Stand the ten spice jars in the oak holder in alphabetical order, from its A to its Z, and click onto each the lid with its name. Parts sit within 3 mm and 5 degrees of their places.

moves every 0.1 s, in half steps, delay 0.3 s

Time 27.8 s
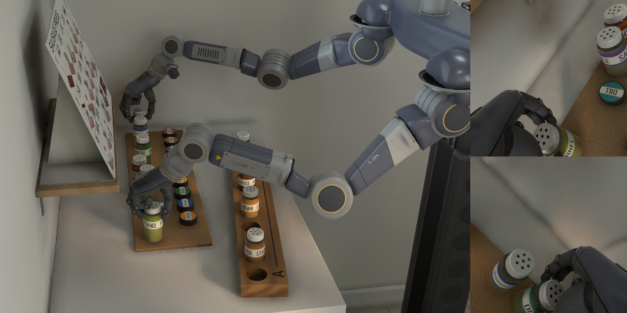C528 R432708700498600505405500469038t515519625i524572626m506572626r490541566l478540559e533666696 L456708568500600500596500472039t515483625i524429626m506429626r490460566l479461560e553680547

R507466499t504537487i498482495m499481493r500500497l501501497 L503468499i498514497m500515495r500500497l501500497
R523452497t502528492i498486497m499485495r500500497e511500520 L505462493i498515496r500500497l501500497
R544450495m500485495l500500498 L509468489m500516494r500500497
R559450484t502531490i498484496m500483494r499500497l500500498 L514474482t502468489i498517495m499518493r500500497l500500498
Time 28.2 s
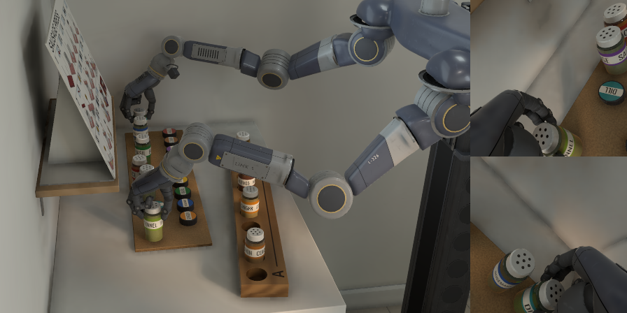C528 R432706700499600505405500469035t516521624i523571625m506570625r491541563l479540557e533666697 L456706568501600500596499472035t516479624i524429625m505430625r490460563l479461557e553679546

R566450472t503535487i498482494m500481492l500500498 L518480479t503464487i498519494m499520492r500500497l500500498
R569454451498498499500t503539485i498480494m500479492r500501497l500501498 L519486476t503460485i498521494m499521491l500499498
R569458434l500501498 L521490472500502500500r500499498l500499498e509504480
R569464421501498498500i498480494r500501498l500501498 L523490466i497520494
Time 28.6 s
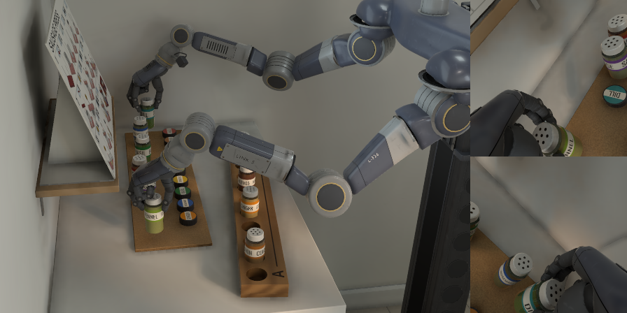C528 R442696698498600505405499469035t516521624i524571626m506571625r490541560l479540554e540672702 L458700565500600500596500472035t516479624i524429625m506430625r491460560l479461554e553679544

R566468413501496498500l500501498 L524492465500502500500l500499499
R560472406 L526494463r499499499
R557478402498496499500r500501499 L527496462500502500500
R554482399e494510478 L528498460
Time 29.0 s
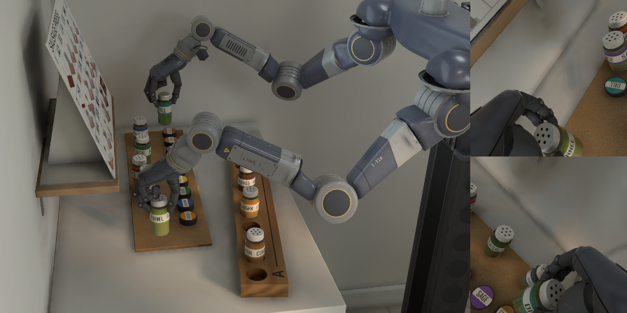C528 R456688684498600505405500467034t515521624i524570625m506570625r490541557l478542552e545679701 L462698559500600500596500471034t515479624i525430625m504431625r491459557l479460552e556680540

R549484399501496498500 L528498460500504500500m501519492r500498499l500499499
R548490399501494498500 L531498459
R546494398 L531498459500504500500
R546494398498496499500 L531498459
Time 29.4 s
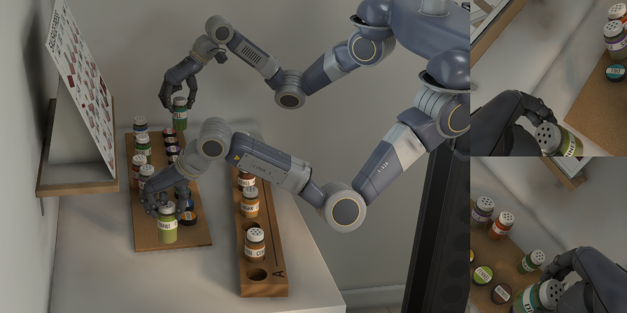C528 R468683663498600504406499465034t515521624i524570625m506571625r490542556l478542551e545682696 L467697550500600500595500469034t515479624i525430625m504431625r490459557l478459551e559683536

R544496397498494499500 L531500459500504500500
R543500399500494500500e481496459 L531498459500504500500
R542504396500494500500e479494458 L528498460500504500500
R541506398498494499500 L528498460500504500500
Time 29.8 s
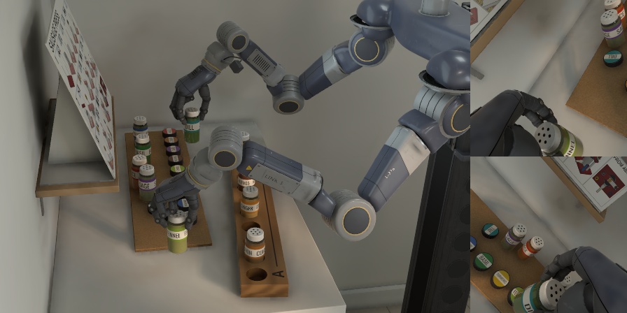C528 R477682640498600504408500462034t515521624i524570625m506571625r490542556l478542551e541684688 L473697541500600500594500467034t515479624i525430625m505431625r490457556l478458551e564686533

R541506398498494499500 L530498461501504498500
R543508399 L527498462i496521493
R543510399500496500500 L526498463500502500500
R542512401 L526498465
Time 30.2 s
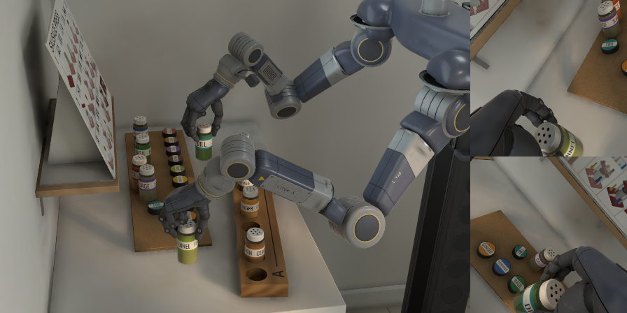C528 R485683617498600504409500458034t515521624i524570625m506571625r490542556l478542551e537683677 L479697532500600500593500464034t515479624i525430625m505431625r490457556l478458551e567687530

R544514401499496502500e488488441 L525498467500502500500
R546516402e493488440 L523498471500504500500
R547518405498498499500e497488436 L523498473
R549518406498498499500e500488433 L521498476
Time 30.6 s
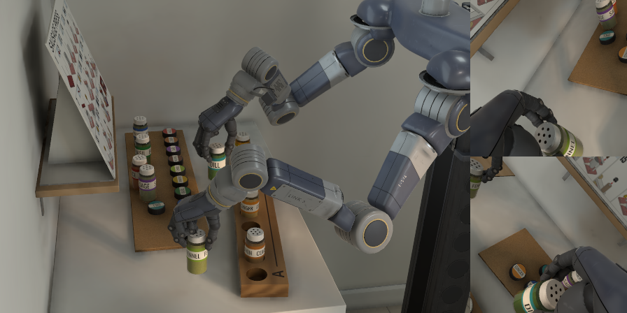C528 R494686595498600504410500455034t515521624i524570625m506571625r490542556l478542551e534681664 L484697524500600500593500462034t515479624i525430625m505431625r490457556l478458551e570688527

R550518408e503488432 L518498479
R549518416500498500500 L513498484498502499500
R542514427 L513498486
R534510447497498501500t505539485m499480492r499501500 L510498491
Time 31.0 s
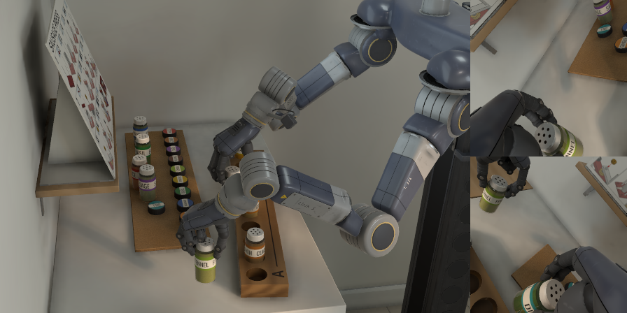C528 R504690573498600504411500454034t515521624i524570625m506571625r490542556l478542551e534678649 L489697518500600500592500461034t515479624i525430625m505431625r490457556l478458551e572688525

R523508466 L506498496
R513504486
hold
R501498503
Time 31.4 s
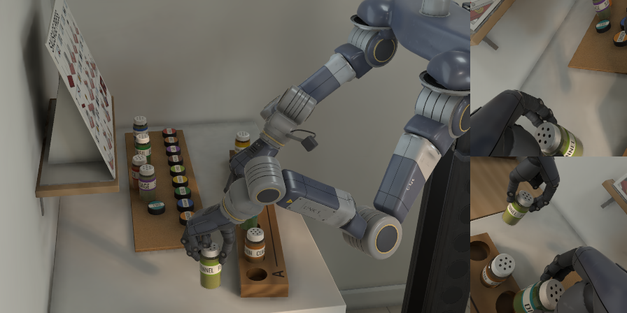C528 R512694558498600504412500453034t516521624i524570625m506570625r490543556l478542551e536677639 L491698514500600500592500460034t515479624i525430625m505431625r490457556l478458551e573688524

hold
hold
hold
R502498505 L503496503
R501498507 L502496505
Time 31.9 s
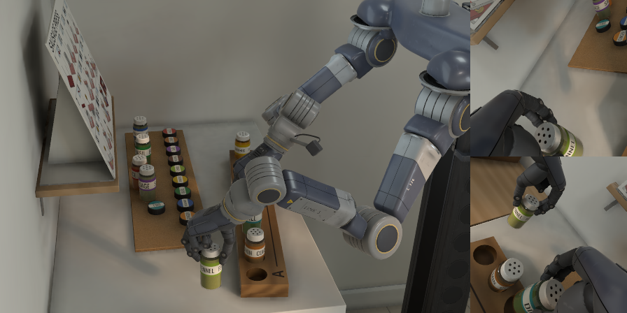C528 R513694557498600503412500453034t516521624i524570625m505570625r489543556l478542551e536677639 L491698514500600500592499460034t515479624i525430625m505431625r490457556l478458551e573688524

hold
hold
hold
R506510502503500499500t503539485i497480493
R510524502504500500500
